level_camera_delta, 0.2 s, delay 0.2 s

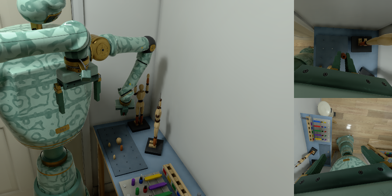R -176 435 671, 0 100 0, -74 0 -67, 110. L -79 907 1311, -7 93 37, 98 0 21, 14. Base. Camera 1080, 4 51 86, 100 -7 0

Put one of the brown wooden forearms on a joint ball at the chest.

R500500500 L558423467500513500486 B500500500
